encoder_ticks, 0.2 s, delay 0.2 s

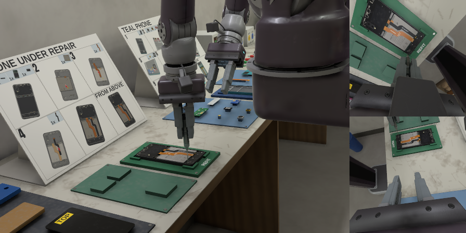R joints 31 39 33 94 48 50 15, 370 -228 118, 0 67 -75, 100 1 1, 32. L joints -33 29 40 97 -1 14 -32, 346 0 88, 1 0 -100, -92 -40 -1, 12. Torso joints 802. Base. Camera -75 730 428, 49 -80 -34, -87 -49 -9
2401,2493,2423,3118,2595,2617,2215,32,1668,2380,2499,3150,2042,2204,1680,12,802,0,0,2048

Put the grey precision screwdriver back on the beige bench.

2401,2493,2422,3118,2595,2617,2216,32,1668,2386,2497,3147,2038,2205,1047,0,802,0,0,2048
